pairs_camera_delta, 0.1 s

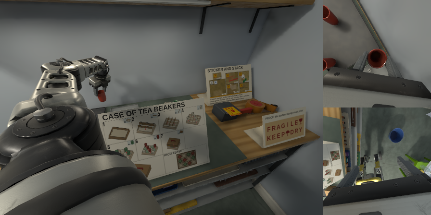R 365 123 43, 0 80 59, 61 47 -63, 110. L -394 -100 752, -36 62 69, 46 -53 72, 51. Base. Head 52 36. Camera 528, 0 -80 -59

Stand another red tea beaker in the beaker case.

R: position x=+0 y=+0 z=+0 | L: position x=+53 y=-6 z=+7 rotation rx=+0.0 ry=+0.3 rz=+0.1 grip=-5 | base forward=+0 left=+0 turn_left=+0.0
